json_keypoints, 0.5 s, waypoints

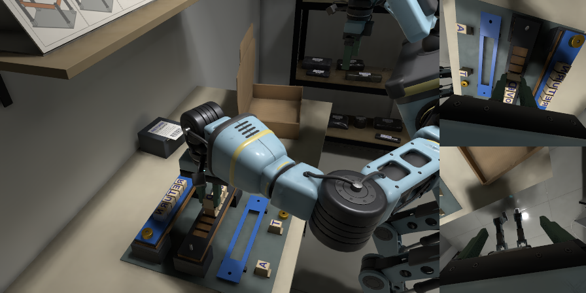R 348 -111 276, 0 0 -100, 0 -100 0, 110. L 506 487 127, 0 0 -100, 99 16 0, 26. Base. Camera 174 972 694, 43 -69 -58, -87 -49 -4
{"right": {"points": [348.3, -110.8, 395.6, 348.4, -45.8, 275.6, 348.3, -175.8, 275.6]}, "left": {"points": [505.9, 487.3, 246.6, 529.1, 490.5, 126.7, 483.9, 483.3, 126.5]}, "base": [0.0, 0.0, 0.000]}

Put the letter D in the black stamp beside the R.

{"right": {"points": [348.2, -111.1, 395.6, 348.3, -46.1, 275.6, 348.2, -176.1, 275.6]}, "left": {"points": [510.6, 495.0, 217.5, 532.2, 498.7, 97.7, 491.0, 492.1, 97.3]}, "base": [-0.4, 0.3, 0.000]}
